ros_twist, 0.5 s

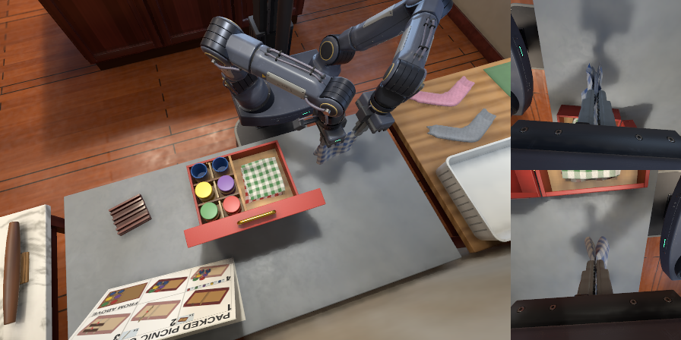R 450 -36 1023, -1 12 -99, -100 -1 1, 2. L 450 79 1023, 0 -14 -99, 100 0 0, 5. Base. Camera 758 -345 1730, -36 10 -93, 30 95 -2

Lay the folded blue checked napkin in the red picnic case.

right_twist: {linear: {x: 0.008, y: -0.059, z: 0.001}, angular: {x: 0.01, y: -0.01, z: -0.02}}
right_gripper: {position: 0.000}
left_twist: {linear: {x: 0.010, y: -0.058, z: 0.001}, angular: {x: 0.00, y: 0.00, z: 0.00}}
left_gripper: {position: 0.007}
cmd_vel: {linear: {x: 0.000, y: 0.000}, angular: {z: 0.000}}
